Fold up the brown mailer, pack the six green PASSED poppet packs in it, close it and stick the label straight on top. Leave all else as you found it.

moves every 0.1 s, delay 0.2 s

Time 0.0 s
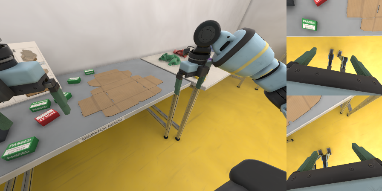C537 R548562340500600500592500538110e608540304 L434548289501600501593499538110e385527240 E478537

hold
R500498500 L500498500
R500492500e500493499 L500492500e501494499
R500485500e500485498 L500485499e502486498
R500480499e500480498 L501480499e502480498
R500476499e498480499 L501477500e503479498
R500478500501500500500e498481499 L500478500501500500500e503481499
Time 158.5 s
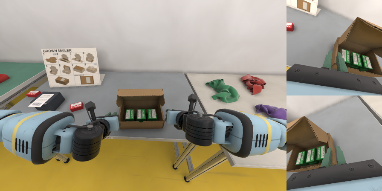C542 R536596333487567573599516504016e617563273 L459594325505561579599487504016e380550277 E500542

R506500539475494506500 L496478504474505494500e492496493
R500503536476494505500 L500478502476505494500e501499501
R493506531480495503500 L501481501478504495500e506502506
R489509528482495501500 L500483501480504496500e509500509
R489510526484495501500 L500484500482504496500
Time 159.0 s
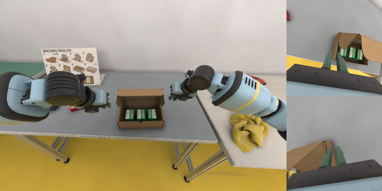C542 R538596353473590534596527504016e607560282 L456583327519588543597477503016e376548272 E500542

R492508519488497500500 L500489500489502498500
R495505513492498500500
R496503510494499500500 L500500499500500500500
R496503510494499500500
R496504511494498500500
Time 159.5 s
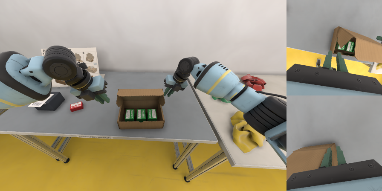C542 R533600363470595511595530503016e589557292 L456578327524593527597474503016e378546275 E500542

R496504511494498500500
R496503510494499500500
R496503511494499500500
R495503510495498500500
R497502505497499500500
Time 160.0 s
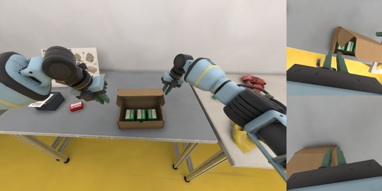C542 R531602369469595499595531503016e572553296 L456578327524593527597474503016e378546275 E500542

hold
L501500500
hold
R497501500500500500540 L500499501500502500540
R482504498500500500540 L502491505499515500540
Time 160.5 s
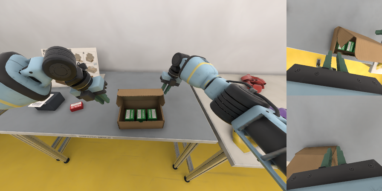C542 R530602370469595496595531503016e565551297 L456578327524593527597474503016e378546275 E500542

R464508496500500500540 L505482510498529501540
R455511496500500500540 L506478512497536502535
R455512496 L506479512497538501500
R459515494 L508480512498538501500
R462518492e460500492 L511484511498538502500e531488520
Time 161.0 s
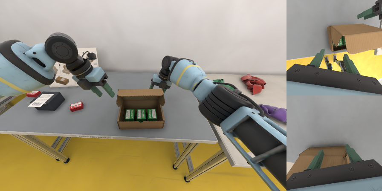C542 R512607368469595495595531503080e551552297 L459569332532594508586475456067e385544281 E500542

R469518491e475505494 L515488512498538502500e537487521
R474516491e496512498 L518492513498538501500e542487521
R485512496e505511500 L519495512497538502500e545481518
Re504506501 L519494512498537502500e548473515
L522497511499532501500e549477512
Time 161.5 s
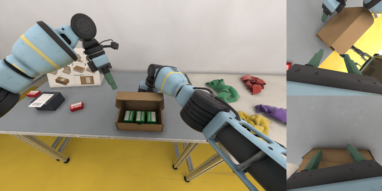C542 R497615363469595494595531503080e541555294 L467563338525595481536473411067e407536292 E500542

L528503510499526501500e553484509
Re500500501 L537512507500516501500e549494506
L542519503e541504505
L530531492e510516503
L513537481e481520502
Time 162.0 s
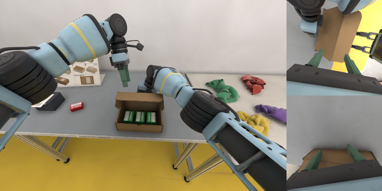C542 R497615363469595494595531502080e541555294 L486569342514595471499471404067e433530296 E500542

L502534478503499500500
L500525480507499500500
L501521483513498500500
L501521484517497500500
L501523484518497500497
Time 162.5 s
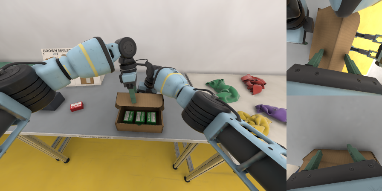C542 R497615363469595495595531503080e543556295 L488582333514598483501483401067e420537296 E500542

L501523487518497500508e477511494
L501517496516498500500e486508496
L501512504513499500500
L500511509509499500500
L499511510506499500500
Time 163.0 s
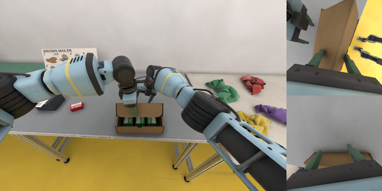C542 R497615364469595495595531503080e542556295 L489592329513598515505514401066e410541294 E500542

L499512509505499500504
L499514507506499500500
L499514504506499500496
L500512501506499500500
L500513498504499500500
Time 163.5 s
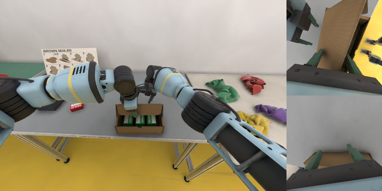C542 R497615364469595496595531503080e542556295 L489597332513596525506525403067e409544293 E500542

L500513497502499500500
L500513497499499500500
L500512497496500500500
L500510498
hold
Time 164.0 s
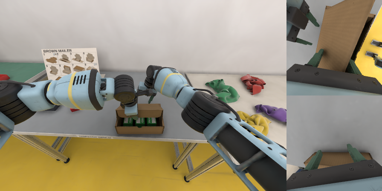C542 R497615364469595496595531503080e542556295 L489601331512594531507530405067e408546293 E500542

hold
hold
R499500497 L497498498495501499500
R499500492 L494492496492503499500
R500501489500501500500 L495489493493502500500
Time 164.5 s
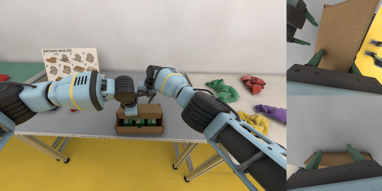C542 R497615363469595496595531503080e544557295 L489602331513595528506528404068e408546293 E500542

R499501488 L497491491
R499500488500501500500 L499493490e497493499
R499500489 L500495490
R500500493 L500498493
R500500498
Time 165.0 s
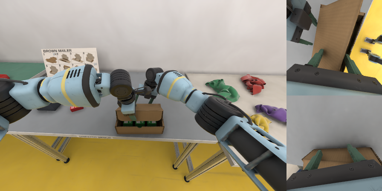C542 R497615357469595497595531501080e557562296 L487597326513596523504523403067e406543292 E500542

hold
hold
L500503499501500500500
L501505499503499500500
L501508499503499500500
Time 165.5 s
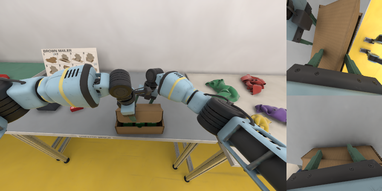C542 R497615357469595496595531501080e558563295 L487597326513596524504523403067e406543292 E500542

L500510499503500500500
L500511498502500500500
L500511497501500500500
L500510497
L500509498498500500500
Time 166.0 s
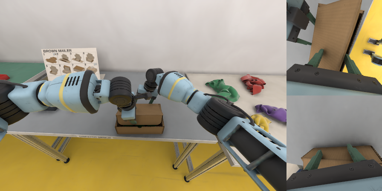C542 R497615357469595496595531501080e558563296 L488601325513595530505529404067e405545292 E500542

hold
hold
hold
L499504499490501500500
L499506496480502500500
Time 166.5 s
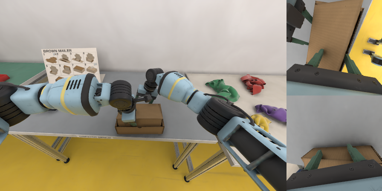C542 R497615357469595496595531501080e558563296 L488603324513595529505528404067e405546292 E500542

L499507495478503500500
R501499501 L499507493480503500500
R508490503 L500507492485502499500
R516480506e511487504 L500506493491501499500
R519476507 L500505494494501500500e502501501
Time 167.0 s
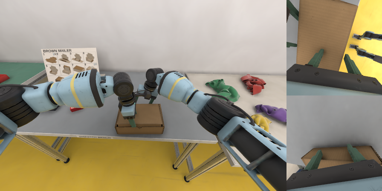C542 R498613357469595496595531501080e559562296 L487605321514599496500495400067e409549293 E500542

R519476504 L500505496
R520475502499500500500
R519476503 L500503498498500500500
R511486502 L500502498
hold
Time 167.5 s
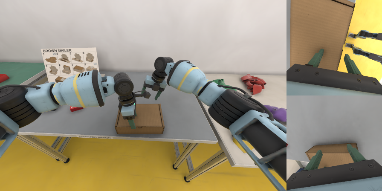C542 R509600359469595496595531501080e566555297 L487606320514599491500491400067e409549293 E500542

hold
L493485498499500500464
L484470498500500501500
L472471502506499502500
L461484503511498503500
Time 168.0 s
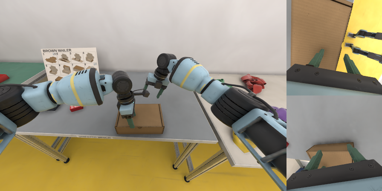C542 R510599360469595496595531501080e567554297 L484600319514599491500491400049e406546292 E500542

L452493504514498503500e457489478
L447499504515498503500e455492473
L444501504514498503500
L443502503514498504500
L443502503515498504500
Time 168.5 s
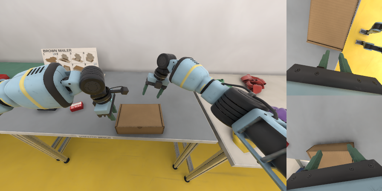C542 R510599360469595496595531501080e567554297 L454596321507598519504519402031e383542279 E500542

L443502504515498504500
L443502504514499503500e465502454
L443502503514498503500e468500451
L442501503515498504500
L442501503515498504500
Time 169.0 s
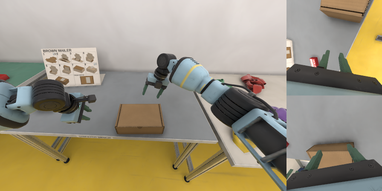C542 R510599360469595496595531501080e567554297 L426597323501590543505543410031e362543254 E500542

L443501503515498503500
L443501503515498503500
L443501503515498504500
L443500503515498504500
L442500502515498503500
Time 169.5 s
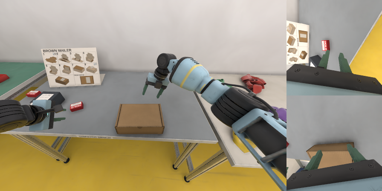C542 R510598360469595496595531501080e567554297 L394597325493574567504567426031e353545226 E500542

L442500502515498503500
L443500502514498504500
L444500502514498504500
Re499500500 L449501505514497503500e501504487
L455502507514498503500
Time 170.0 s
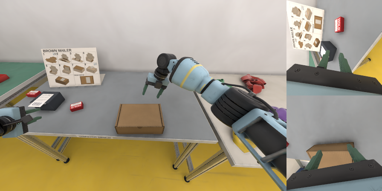C542 R510598360469595496595531501080e567554297 L362597326486552584501585448031e352543209 E500542

L463503512511499502500
L468508516506499501500
L479505514503499501500
L492502506
hold
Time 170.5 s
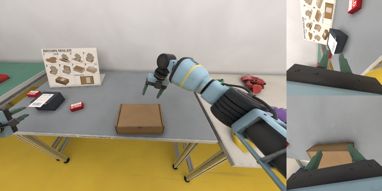C542 R510599360469595496595531501080e567554297 L343600332482537591499593462031e352547212 E500542

hold
hold
R500500500
L499502504
L495507514
L492511524
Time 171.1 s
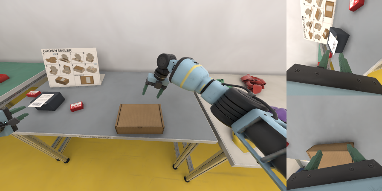C542 R510599360469595496595531501080e567554297 L342600333482537591499593462031e352547213 E500542

L491512528500501500500
L492510526
L495506523
L497503518
L498501510
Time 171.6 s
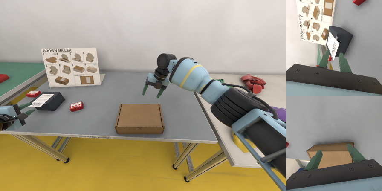C542 R510599360469595496595531501080e567554297 L339605346483537592498593463031e353547229 E500542

hold
hold
hold
L500500500
L500500500500500500470
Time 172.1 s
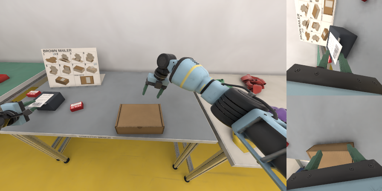C542 R510599360469595496595531501080e567554297 L338605349483537591499593463031e354547232 E500542

hold
L500500500
hold
hold
hold
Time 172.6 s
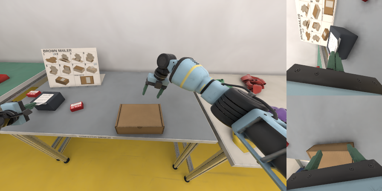C542 R510599360469595496595531501080e567554297 L338605350483536592498593463000e354547232 E500542

hold
hold
L500499499
L500491495501500500500
L500481491503500500500
